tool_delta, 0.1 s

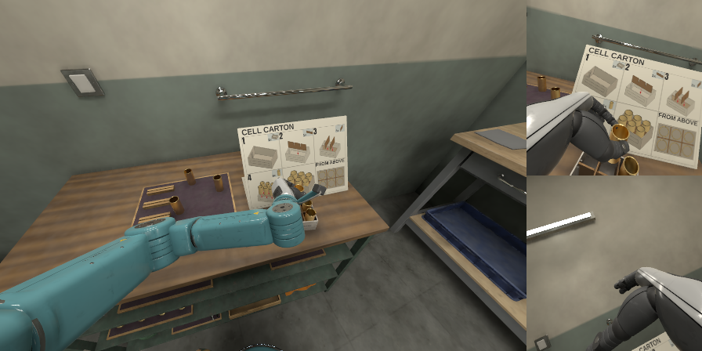R 47 -47 269, -84 26 47, 37 -34 86, 96, tips 15 -12 123, 21 106 124, 4 106 125. L 108 403 378, 63 59 51, 63 0 -78, 15, tips 15 -26 124, 16 -68 125, 6 -44 63. Base. Camera 545, 0 67 74, 100 0 0

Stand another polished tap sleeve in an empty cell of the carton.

R500500500 L494500504499500501485t501487497i501512497m500500500 B500500500
